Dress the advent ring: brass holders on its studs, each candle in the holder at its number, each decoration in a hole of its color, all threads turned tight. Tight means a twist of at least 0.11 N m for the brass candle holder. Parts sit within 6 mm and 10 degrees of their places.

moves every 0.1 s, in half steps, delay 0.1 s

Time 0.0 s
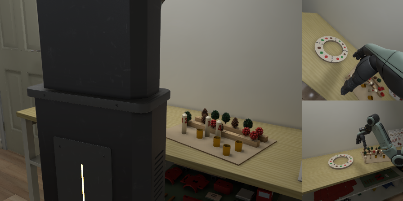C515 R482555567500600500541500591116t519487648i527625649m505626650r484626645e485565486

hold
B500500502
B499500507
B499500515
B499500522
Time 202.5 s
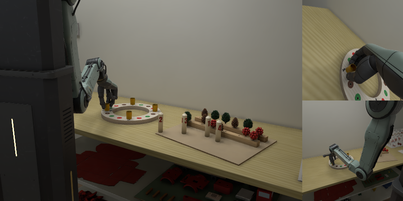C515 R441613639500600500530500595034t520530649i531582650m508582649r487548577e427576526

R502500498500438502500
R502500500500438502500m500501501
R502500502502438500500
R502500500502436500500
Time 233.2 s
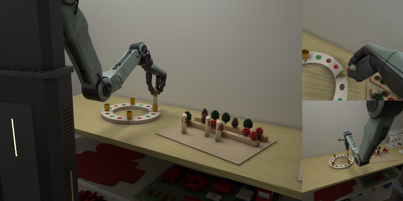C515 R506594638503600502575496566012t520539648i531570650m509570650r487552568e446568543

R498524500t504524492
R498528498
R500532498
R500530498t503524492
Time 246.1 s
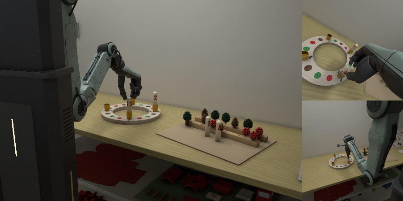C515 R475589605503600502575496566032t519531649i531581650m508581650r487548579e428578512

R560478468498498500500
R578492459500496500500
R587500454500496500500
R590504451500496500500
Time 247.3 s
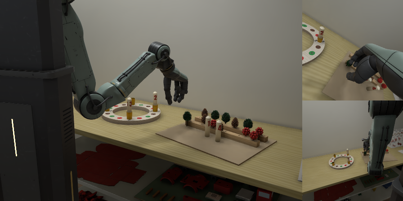C515 R531589575502600503567497575032t519531649i531581650m508582650r487548579e447575515

R592506451500490498500
R592506451500490500500
R587506452500490500500
R579512457500490498500
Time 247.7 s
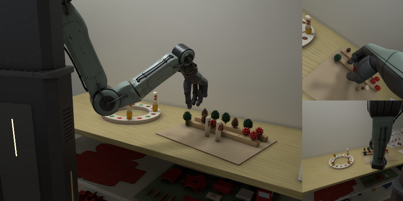C515 R551590565501600503560497580032t519531649i531581650m508582650r487548579e462571514

R567518463498490498500
R543526475
R522530488500498498500
R507520495
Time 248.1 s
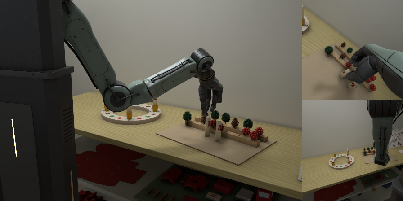C515 R562596559501600503556497583032t519531649i531581650m508582650r487548579e469568513

R500506500
hold
hold
R500512500
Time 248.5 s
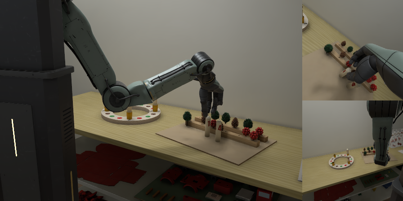C515 R562596559502600503556496583032t519531649i531581650m508582650r487548579e469568513

R500522500
R500528500
R500530500
R498526500
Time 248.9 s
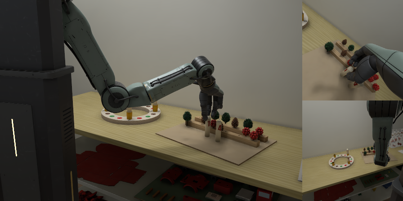C515 R562602559502600503556496583032t519531649i531581650m508582650r487548579e467569512

R498520500t500503500i500497500m500498500
R500512500t500506500i500494500m500495500
R500508500i500494500
Rt500505500i500494500m500495500
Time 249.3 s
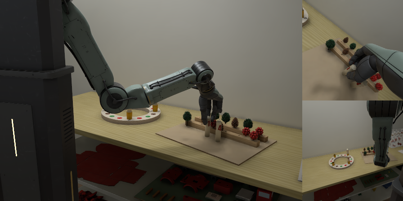C515 R562605559502600503556496583023t519535649i531576650m508578650r487548579e466569512

Rt500505500i500494500m500495500
R500500500i500494500m500495500
Rt500502500i500494500m500495500
Rt500505499i499497499m500498499
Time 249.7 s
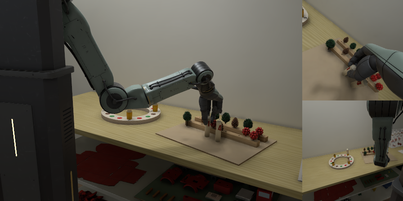C515 R562605559502600503556496583015t519538649i531570651m508573650r487548579e466569512

R500502500t501513496i499495498m500496498r500500498
Rt502521493i498493496m499493496r500500496
Rt502521493i498491496m499491496
Rt502520493i498489496m499490495r500500496
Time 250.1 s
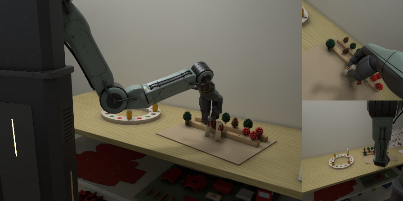C515 R562606559502600503556496583012t520541648i531570650m507573650r487548576e466569512

Rm500490496r500500497
R500496500r500500497
R500482500r500501497
R500464502
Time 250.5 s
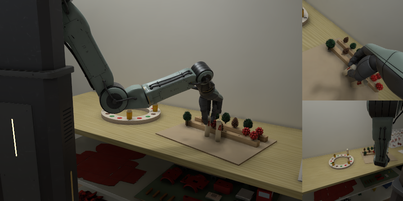C515 R562604559502600503556496583012t520541648i531570650m508573650r487549572e466569512

R495442507r500501497
R487426516
R474420532500498502500r500501498
R461422552
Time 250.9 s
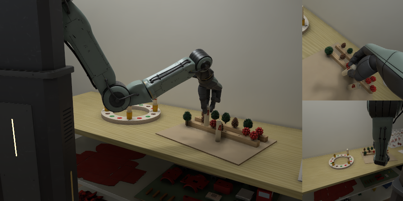C515 R559589563502600503556496583012t520541648i531570650m508573650r487550569e469568514

R450436566r500502499
R442450575
R437464580500498500500
R437472582
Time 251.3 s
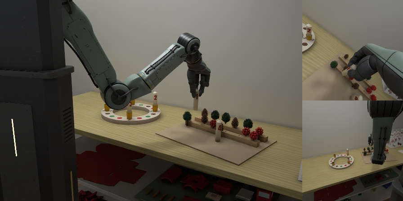C515 R547578579502600503555496583012t520541648i531570650m508573650r487552568e466568521

R435480584500498502500
R435484584500496502500
R435488584
R434488586502498500500
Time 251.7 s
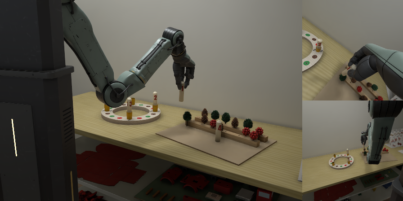C515 R532574597502600502554497584012t520541648i531570650m508573650r487552568e462568529

R432488586502498500500
R433488584
R435488584500498500500
R434490586
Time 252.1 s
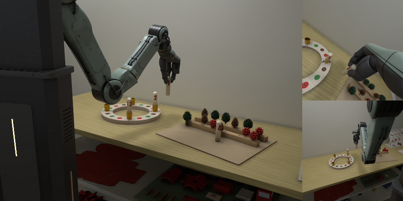C515 R517571616502600502553497585012t520541648i531570650m508573650r487552568e457567537

R435490584502498500500
R435488584
R435488584
R435490584
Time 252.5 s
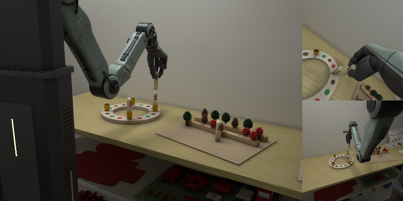C515 R502569634502600503552497585012t520541648i531570650m508573650r487552568e453565547

R434490586500502500500
R432494586
R433500584502502500500
R435508582
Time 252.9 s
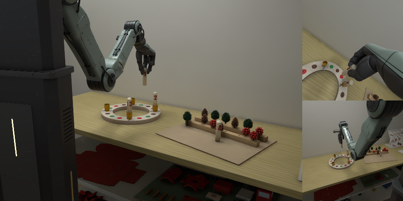C515 R487568653502600502553497585012t520541648i531570650m508573650r487552568e447560558

R438526579502504500500
R445540572
R458556554
R474566534502502500500
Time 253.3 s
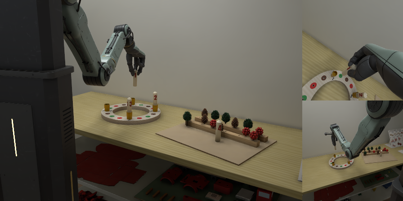C515 R475576668502600502555497584012t520541648i531570650m508573650r487552568e441557564

R487564514
R497548504
R502526500
hold
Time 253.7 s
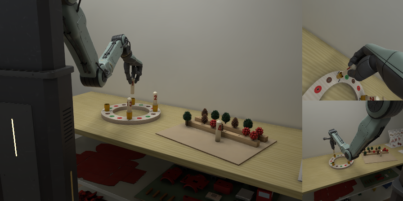C515 R473587671501600503556497583012t520541648i531570650m508573650r487552568e440559562

R500502498
hold
hold
hold
R500508500
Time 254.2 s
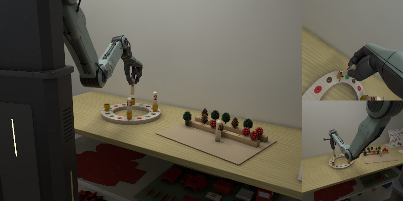C515 R473587670501600503556497583012t520541648i531570650m508573650r487552568e440559562

R500518500
R500520500
R500516500500500498500
R500514500
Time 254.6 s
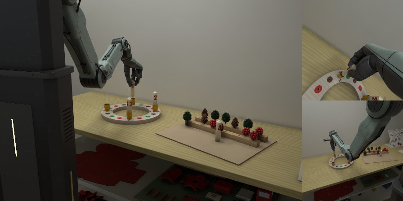C515 R473590670502600503556497583012t520541648i531570650m508573650r487552568e439560561

R500514500
R500512500
R500510500
hold
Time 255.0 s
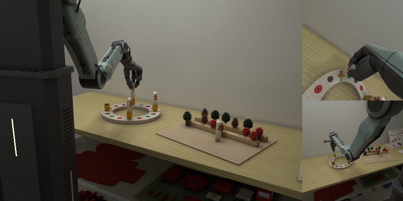C515 R473593670502600503556496583012t520541648i531570650m508573650r487552568e439560560

hold
hold
R500512500t502523492i498488496m500487494
R500520500
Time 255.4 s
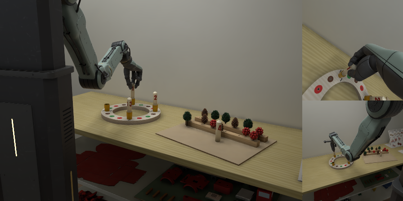C515 R473594671502600503556496583012t520541648i531570650m508573650r487552568e439560560

R500524500
R500526500t502524491
R500528498
R500528498
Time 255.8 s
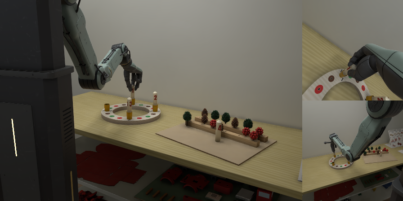C515 R473597671502600504556496583011t520541648i532569650m509573649r487552568e439561560

R500522498
R500516498
R500508498
R500498498
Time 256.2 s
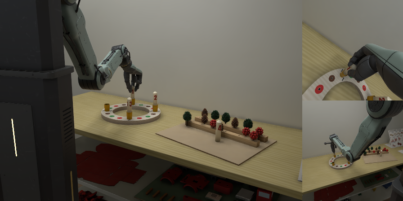C515 R473598671502600504556496583011t520541648i532569650m509573649r487552568e439561559

hold
R500498500
hold
hold
